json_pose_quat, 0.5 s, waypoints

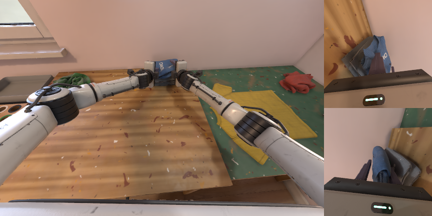R 817 -53 902, 93 26 -25, -25 -3 -97, 50. L 796 44 889, 91 -20 -37, 37 -7 93, 0. Base. Camera 146 1 1303, 63 1 -77, 1 -100 0
{"right": {"position": [0.817, -0.053, 0.902], "rotation": [0.495, -0.618, 0.492, -0.363], "gripper": 0.050}, "left": {"position": [0.796, 0.044, 0.889], "rotation": [0.438, 0.645, 0.520, 0.348], "gripper": 0.000}, "base": [0.000, 0.000, 0.000]}

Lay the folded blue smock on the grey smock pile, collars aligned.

{"right": {"position": [0.816, -0.086, 0.905], "rotation": [0.494, -0.618, 0.492, -0.362]}}
